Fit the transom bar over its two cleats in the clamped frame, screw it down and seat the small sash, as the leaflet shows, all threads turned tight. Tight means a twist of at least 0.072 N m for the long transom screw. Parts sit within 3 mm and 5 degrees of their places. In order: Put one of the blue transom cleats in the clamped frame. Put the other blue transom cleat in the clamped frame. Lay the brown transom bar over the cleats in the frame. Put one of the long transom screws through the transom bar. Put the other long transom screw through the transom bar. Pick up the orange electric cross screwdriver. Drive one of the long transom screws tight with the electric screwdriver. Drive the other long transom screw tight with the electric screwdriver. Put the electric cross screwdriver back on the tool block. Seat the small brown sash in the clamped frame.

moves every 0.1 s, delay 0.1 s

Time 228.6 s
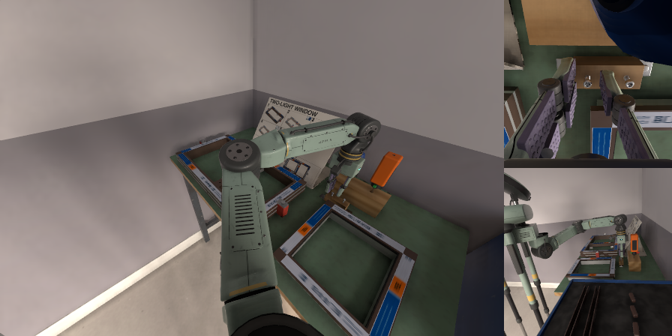C538 R579609358500600500565500424024e495558327

hold
R500500500500500500476
hold
hold
hold
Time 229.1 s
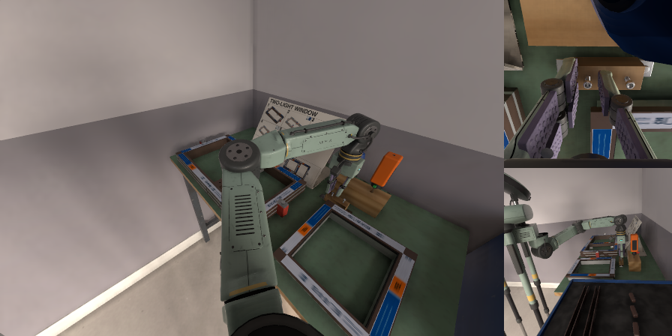C538 R580609358500600500565500424013e495558328

hold
hold
hold
hold
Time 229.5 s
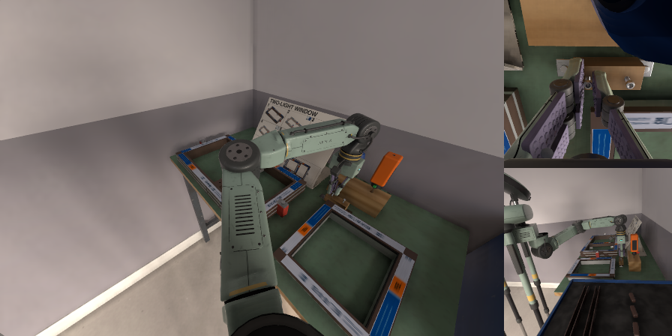C538 R580609358500600500565500424008e495558328

R500486500
R498472501e502484496
R490463507e498480494
R480463514e491483493
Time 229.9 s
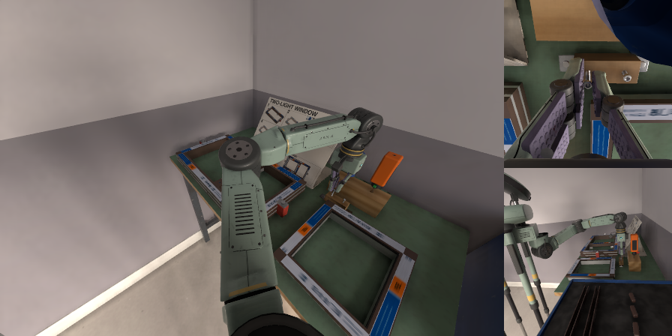C538 R579601359500600500565500424008e495552326

R468471523
R459481529
R456492531e479499495
R454496533e480500495
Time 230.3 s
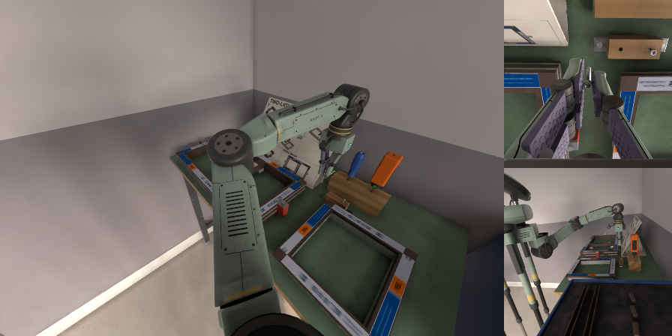C538 R564590369501600500565499424008e487550324

R455499532e483502496
R454501533e484503496
R455502532e487504497
R454503532e490504498
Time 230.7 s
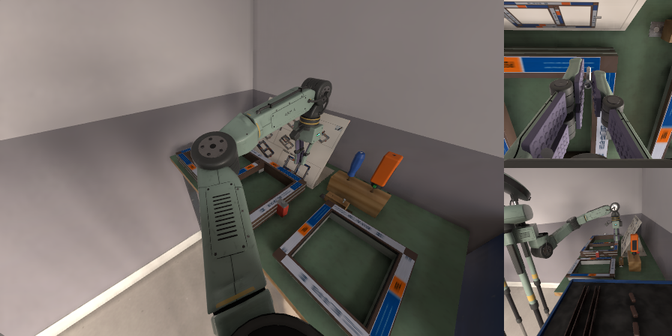C538 R544590383501600499565499424008e481551322

R454505532e492505498
R455507532e496505500
R456508532e500507502
R458508530e503506502
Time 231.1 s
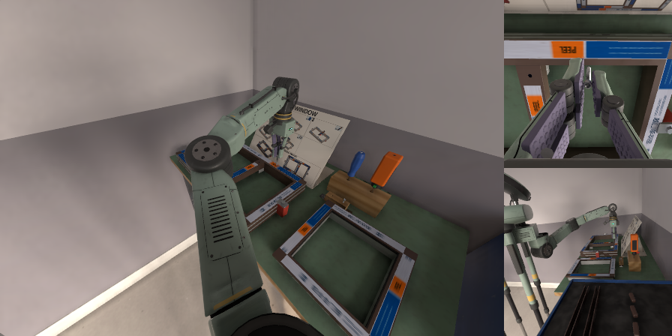C538 R524592397501600499565499424008e479554323

R466506524
R477504516
R489502509
hold
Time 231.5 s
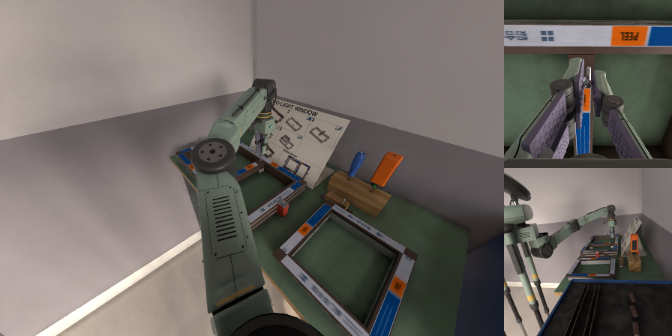C538 R511594406501600499565499424008e481555324

hold
hold
R500503499501500501500
R500505499502500502500
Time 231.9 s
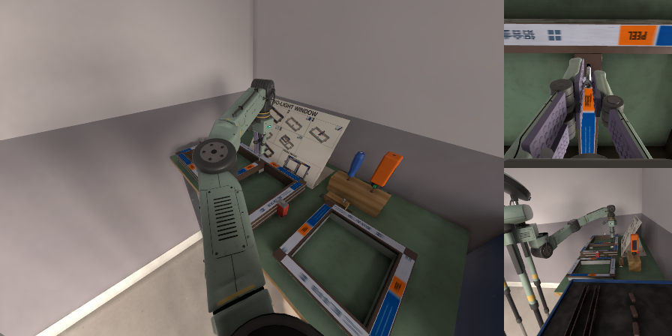C538 R511595406500600500565500424008e481555324

R500506499
R501507500
R501510500
R500512500
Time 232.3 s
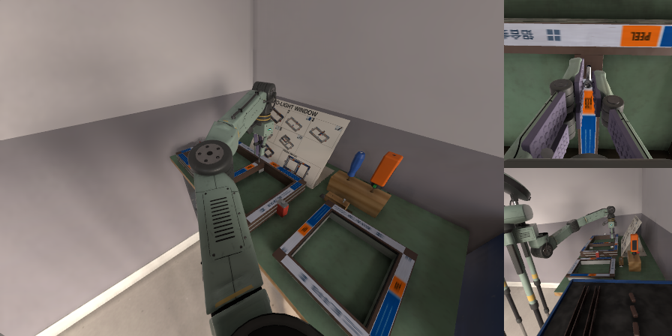C538 R511598406498600501565502424008e479557323

R500514500
R500516500
R500515500
R499511500e497502500
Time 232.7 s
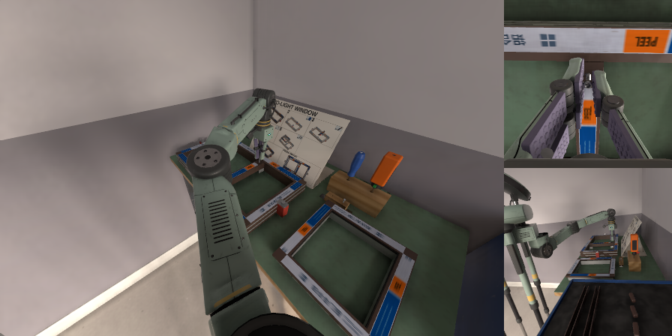C538 R511604406498600501565502424008e477560324

R500506500
hold
hold
R500500500500500500514
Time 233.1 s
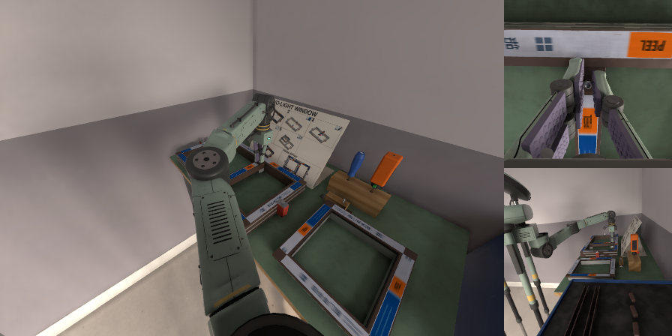C538 R511606406498600501565502424008e477560323

hold
hold
hold
hold
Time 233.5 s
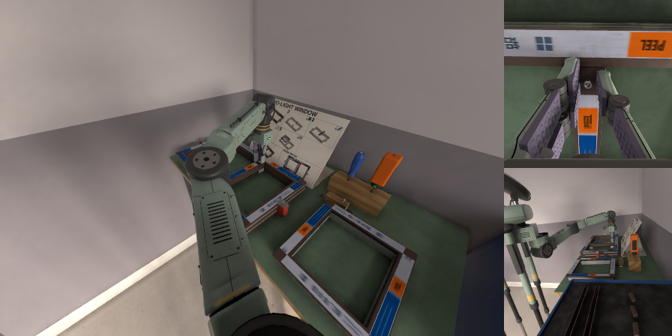C538 R511606406498600501565502424022e477560323

hold
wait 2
R501487498
R505477493500500500503
R515481479500500500503
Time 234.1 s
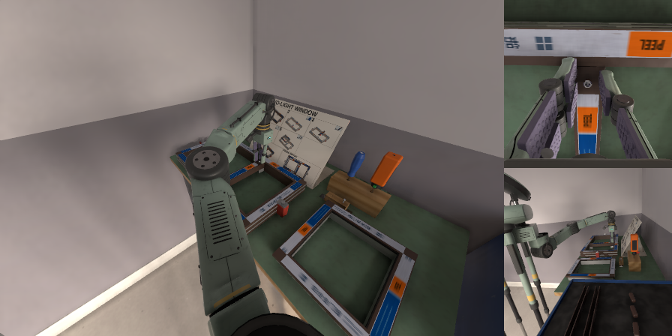C538 R512603405498600501565502424022e477558323

R524493465e480493490
R529501458e478495489
R531503456e482496490
R532503456
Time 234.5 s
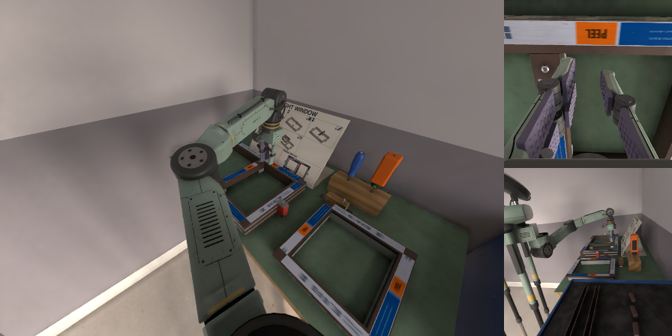C538 R522600390498600502565503424025e468555318

R532503458498500499500
R535503459
R537502461e504497501
R541501466499500499500e512496505
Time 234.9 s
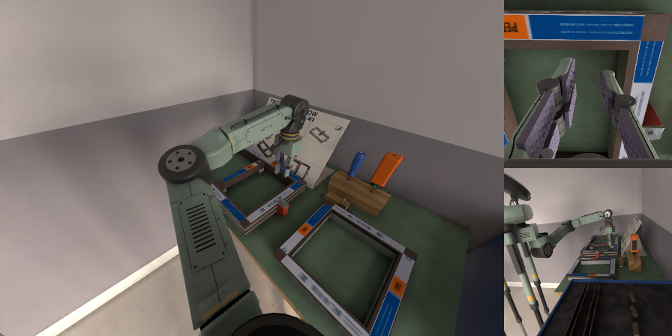C538 R535601374498600502565502424025e466556318

R546501470e519496508
R547502476e526497511
R549501479499500499500e531498512
R549501481e533498511
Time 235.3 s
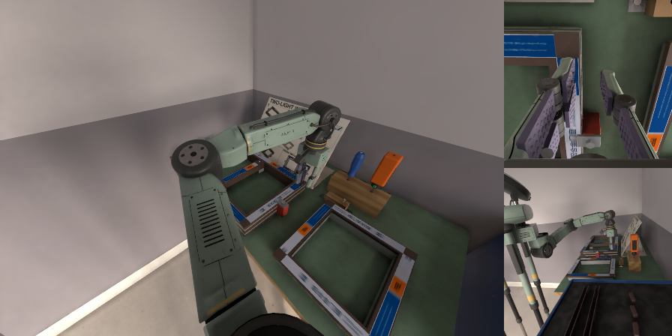C538 R556601360499600501565502424025e478553322

R551501482e538498511
R549501484e538498509
R545501485e536499507
R536501488e530501505
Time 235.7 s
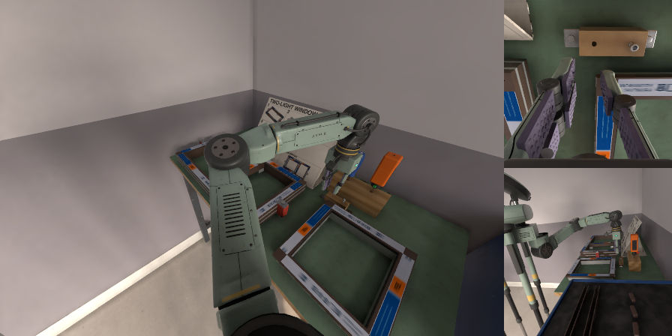C538 R577602353499600500565501424025e494552326

R525501492500500499500e520501503
R512501496e509500501
hold
R500500500
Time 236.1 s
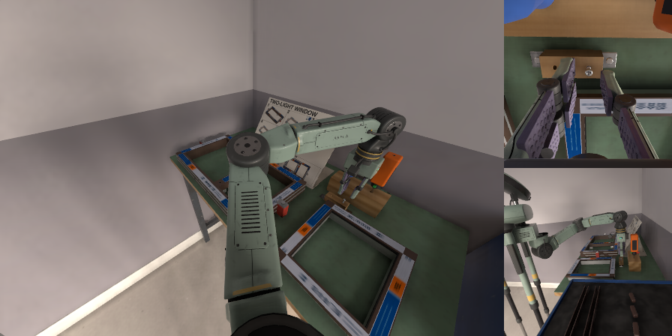C538 R587602350500600500565500424025e500553327

hold
R500501500
R500508500
R499515500
R499517500499501500500
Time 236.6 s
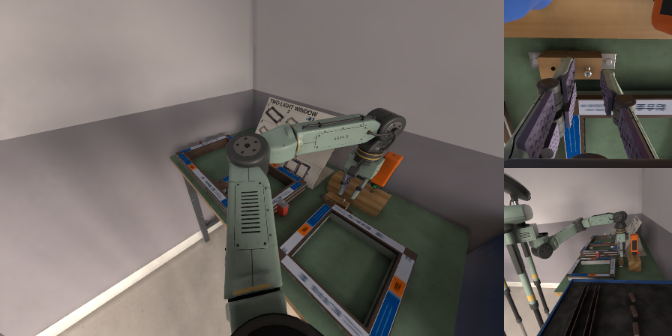C538 R587604350500600500565500424025e499554327

R500513500
R500508500500500500500
hold
hold
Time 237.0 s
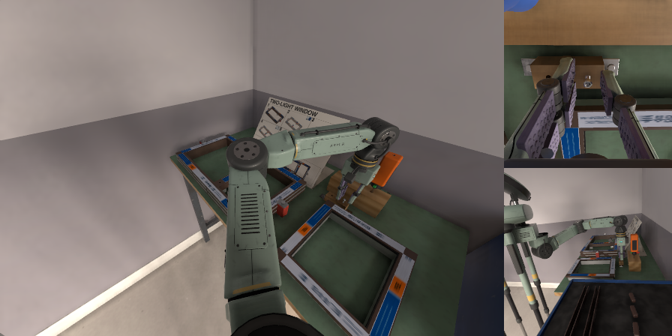C538 R586609350500600500565500424025e499557328

hold
R500500500500500500475
hold
hold
hold
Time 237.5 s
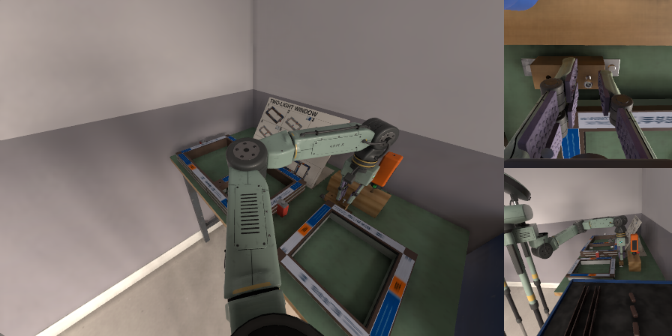C538 R586609350500600500565500424013e499557328

hold
hold
hold
hold
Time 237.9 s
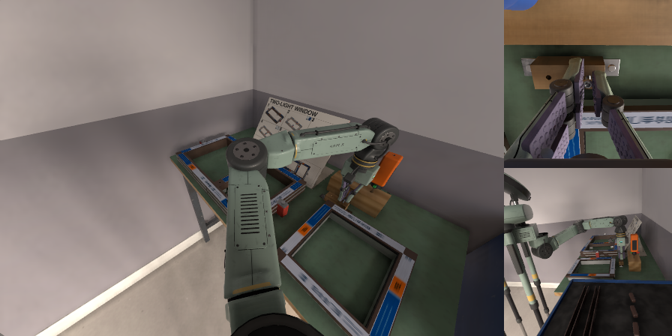C538 R586609350500600500565500424008e499557328

hold
hold
R500486500
R498472501e501485496
R488466503e493482494
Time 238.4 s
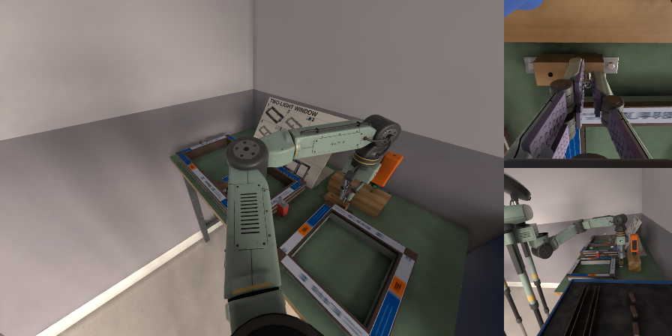C538 R586603350500600500565500424008e499554327

R475469505e482485493
R460478507e467490491
R451488509e459496490
R445492510e456501489
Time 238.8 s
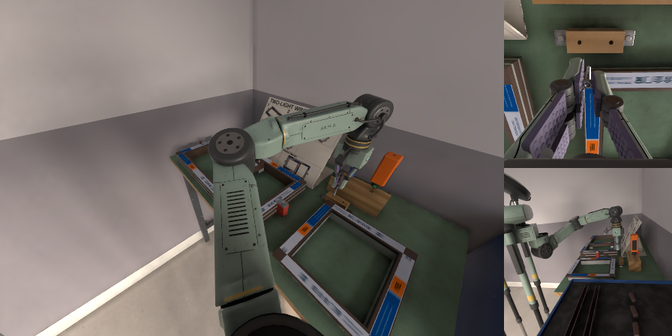C538 R570593353501600500565500424008e486549323

R446494510e459501487
R447494510e460501485
R447494510e463502484
R447496510e465503483
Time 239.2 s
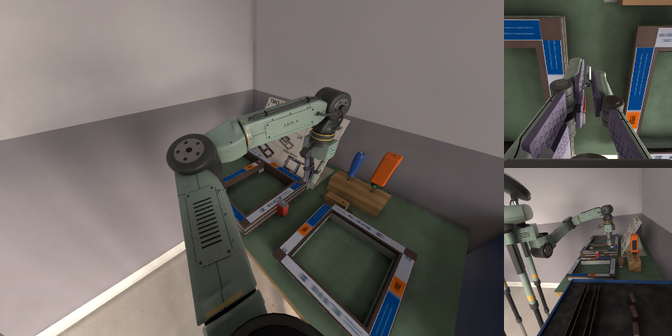C538 R550591357501600500565500424008e472550319

R445497510e466504481
R446498510e468504480
R445500510e470507481
R446502510e472504480
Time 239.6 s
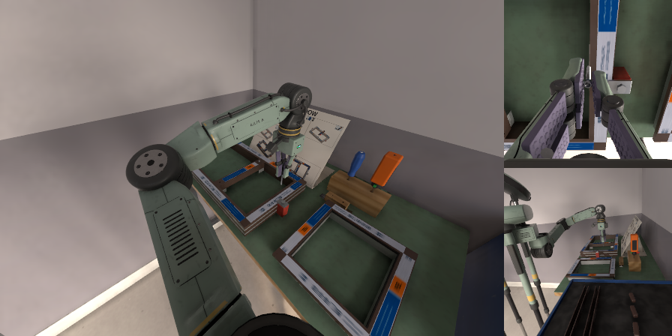C538 R523590361501600500565499424008e454552308

R446503510e474494475
R447504510e478492475
R445504510e479500478
R447505510e481506482
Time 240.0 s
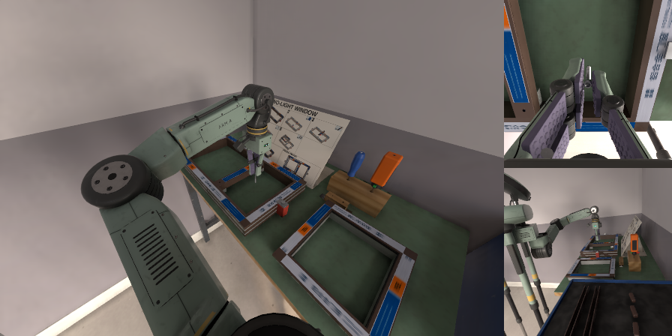C538 R500591366501600500564499424008e443551298

R447506510e483507483
R448506510e486508486
R451505509e489507489
R462504507e492504491
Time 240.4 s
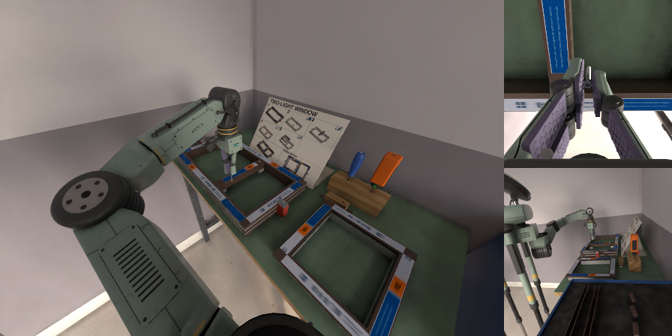C538 R478594370501600499565499424008e437555292

R474503505e495502494
R486502503
hold
hold
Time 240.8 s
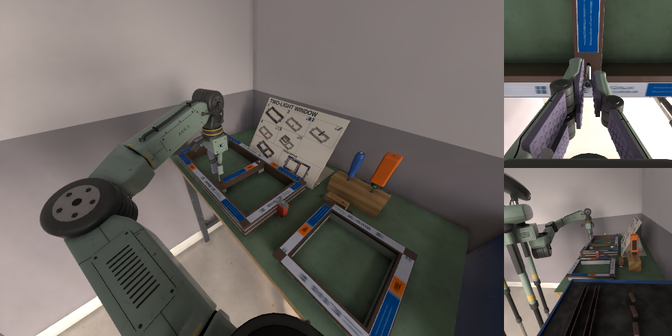C538 R470595371500600500565500424008e436556291

hold
R500502499501499501500
R500504499501499502500
R500506499501500502500
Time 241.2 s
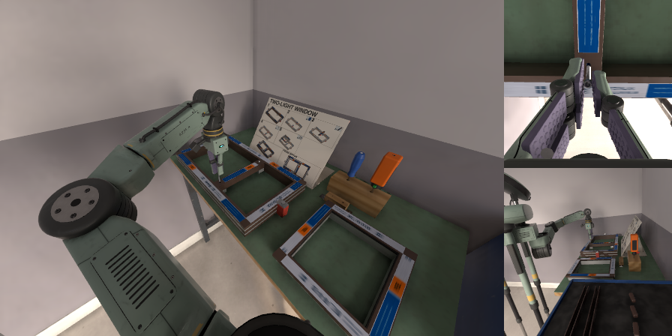C538 R470596371499600501565501424008e436556290

R500507500
R500510500
R500512500
R500515500
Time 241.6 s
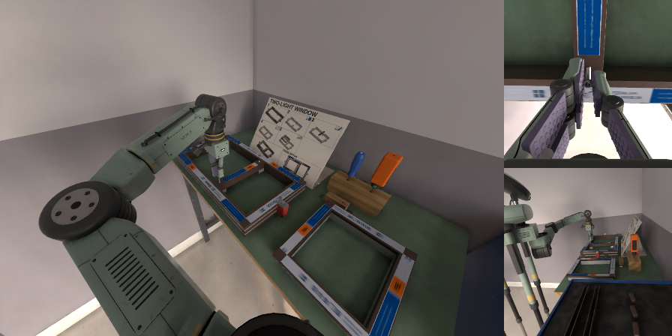C538 R470600371498600501565502424008e435558290

R500516500
R500514500e498506499
R500511499e498501497
R500506499e499501499
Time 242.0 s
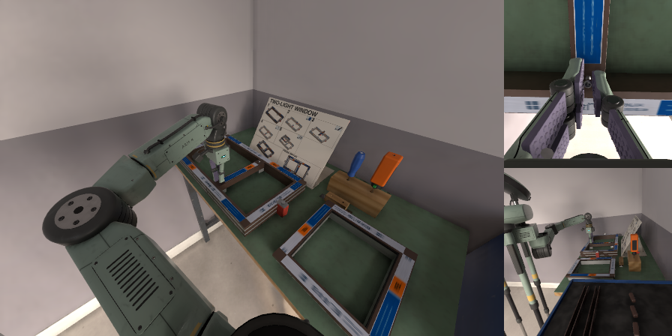C538 R470606371498600501565502424008e434560289

hold
hold
R500500499500500500514
hold
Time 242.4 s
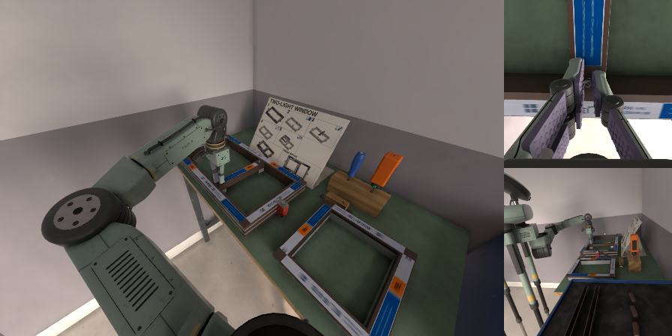C538 R470606371498600502565503424008e434561289

hold
hold
hold
hold
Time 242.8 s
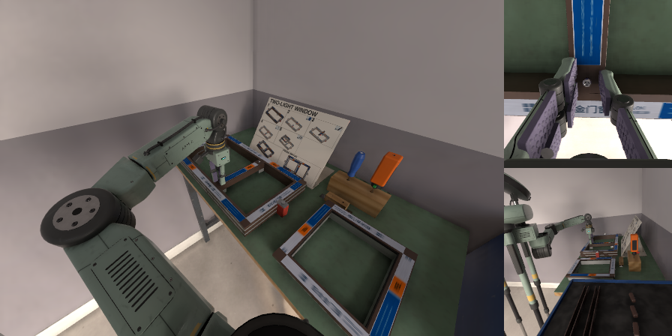C538 R470606371498600501565503424022e434561289

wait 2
R502487500500499500540
R507474500500498500500
R523471497500493500500e510482507
R540475495499487500500e514481511
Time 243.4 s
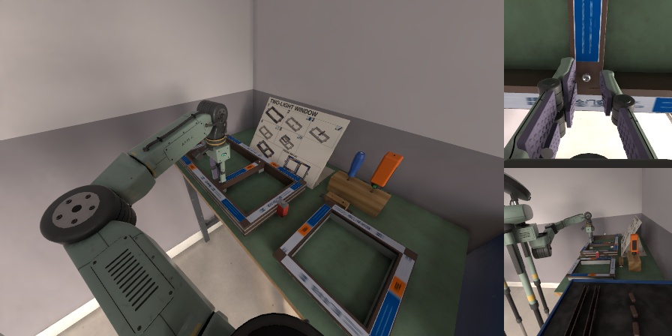C538 R473599371498600501567502426030e436556291

R549478494499484499500e517482514
R550480494500484499500e519483515
R550481493500484500500e520483515
R550480493500484500500e523482516
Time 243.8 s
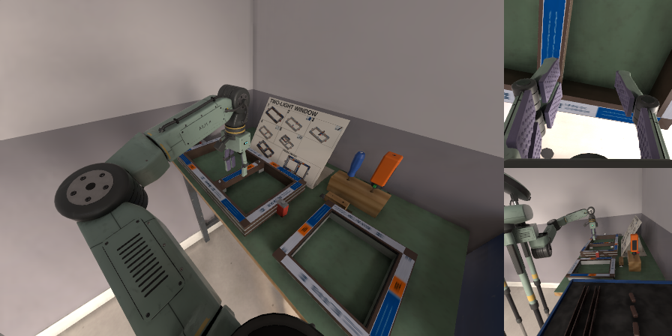C538 R493590368498600501582502443062e444548297

R551480493500483499500e525482516
R551480493500483499500e527482515
R549481494500484499500e528482515
R551481494500484499500e531482515
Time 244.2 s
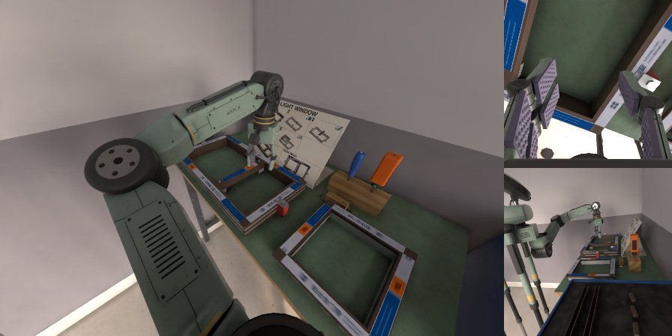C538 R512582365498600500593502462062e452542302

R551481494500484499500e532483513
R550482494500484499500e533491516
R549482493500484499500e534497518
R550482493500483499500e537493515
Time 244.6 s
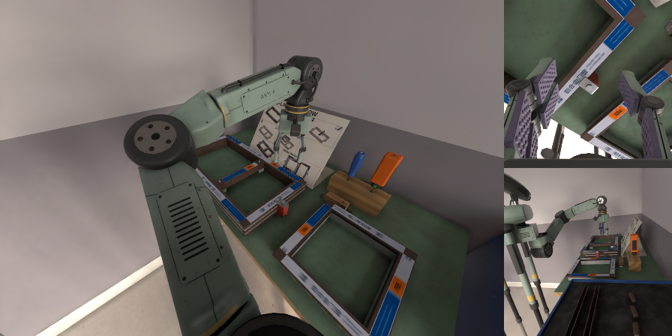C538 R537573362499600500599501489062e471535311

R550482494500484500500e540494514
R552481493500484499500e543497515
R552482493500483499500
R551482494501483500500
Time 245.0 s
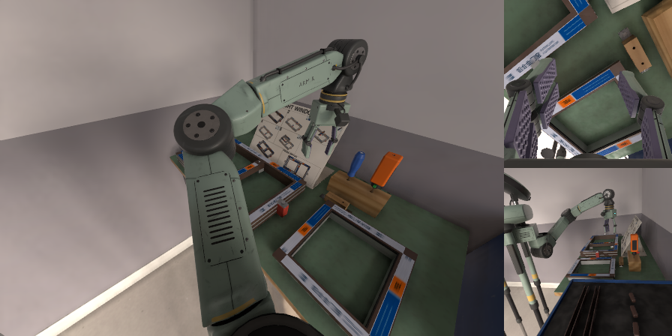C538 R559565359499600499599501514062e489533316

R550484493501484500500
R552486493501483499500
R553489494501483499500e550493496
R552492494501483499500e551494494
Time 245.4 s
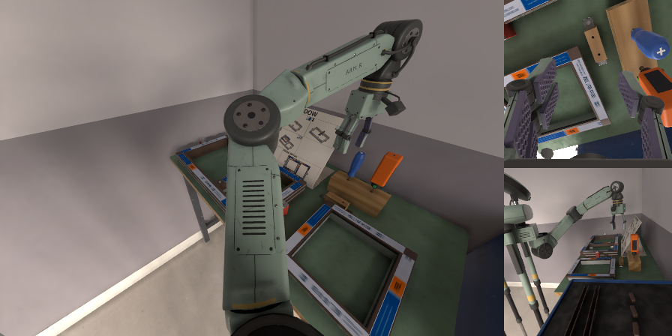C538 R582558356499600499592501539062e511529316

R552496493501483499500e551499493
R550499493501484499500e550502492
R541501495501487500500e542504491
R529501497501491500500e531504492
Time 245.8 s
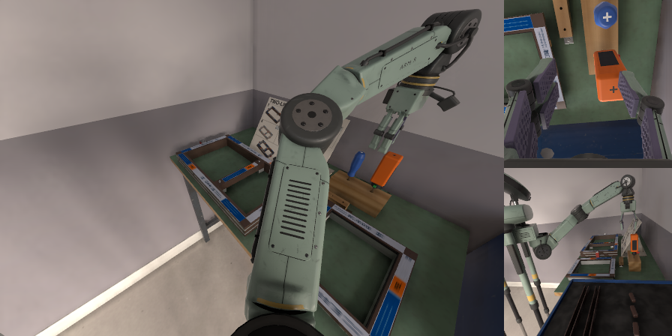C538 R603556353500600499580501560062e533530313

R515501499501495499500e515502496
R505501500
hold
hold
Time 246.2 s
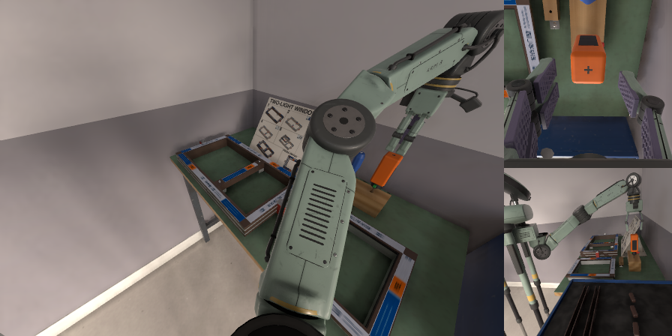C538 R609557352500600500576500565062e537531311

R500512500
R501525500
R501535500
R501538499e486511512
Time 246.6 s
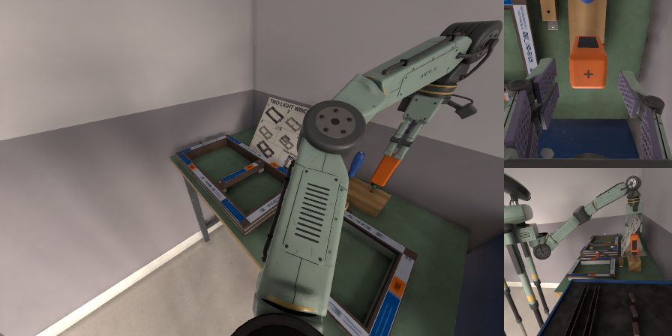C538 R610564353500600501576499565062e532534315

R501536499e488511510
R500533500e490511509
R500528501e492510507
R500520500e495507505
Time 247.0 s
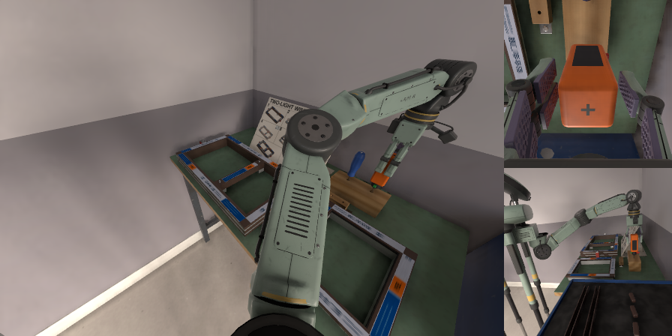C538 R610579352500600501576500565062e528538319

R500511499
hold
hold
hold
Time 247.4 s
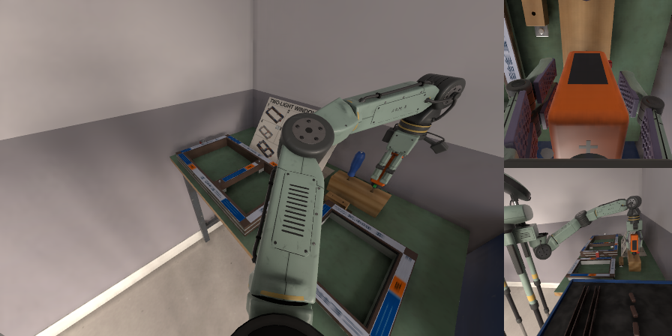C538 R610583352500600500576499565062e527539320

hold
R500500500500501500460
R500500500500501500460
R500500500500500500460
R500500500500500500460
R500500500500500500460
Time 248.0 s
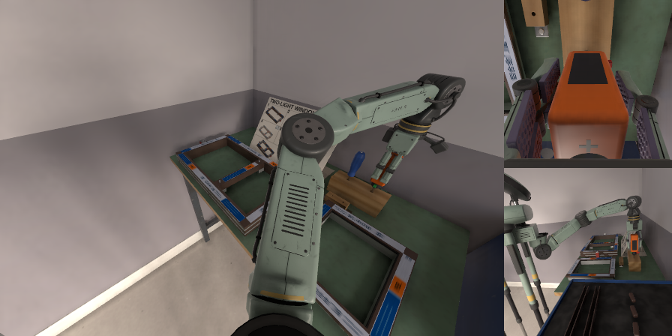C538 R610583352500600500576499565047e527539320

R500500500500500500460
R500500500500500500490
R500500500500500500490
R500500500500500500490
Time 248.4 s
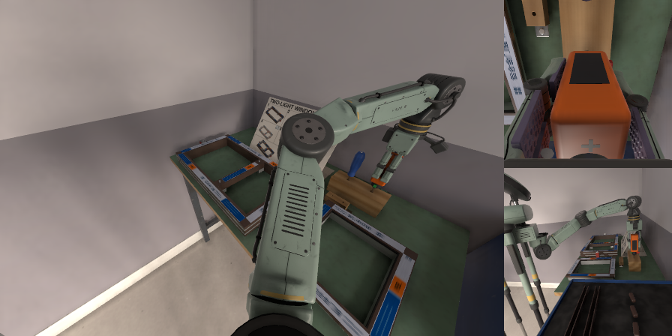C538 R610583352500600500576500564042e527539320

hold
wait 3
R500487501
R500472501
R501456500
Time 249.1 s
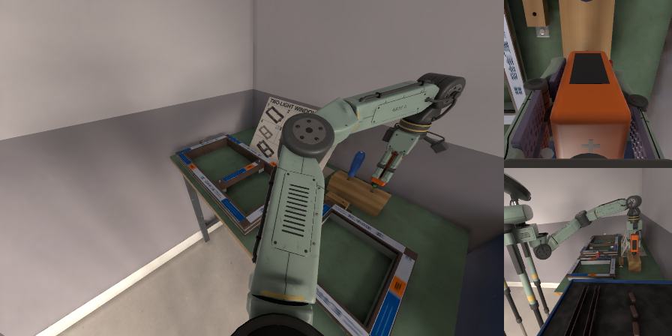C538 R610580352500600500576500565042e529538318

R498448499500501500500e515481485
R485451501500506500500e502479488
R471459502501512500500e484482493
R458467504500517500500e469485498
